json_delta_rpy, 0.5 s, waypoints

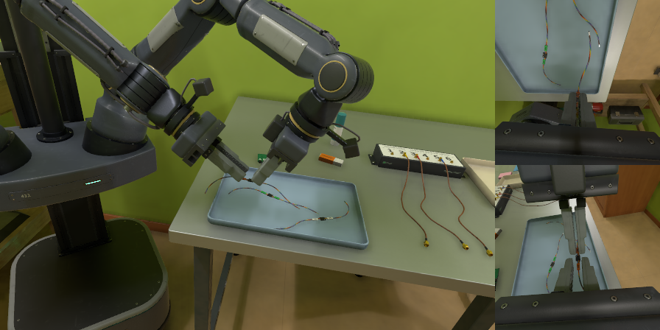R 474 298 95, 59 58 -56, 71 -71 0, 13. L 503 326 94, -33 -33 -88, 71 -71 0, 4. Camera 899 42 416, -72 46 -53, 50 86 8

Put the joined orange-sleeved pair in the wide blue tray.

{"right": {"position": {"x": -5.8, "y": -7.1, "z": 12.6}}, "left": {"position": {"x": 0.1, "y": -0.4, "z": 0.2}, "grip": 0.00}}
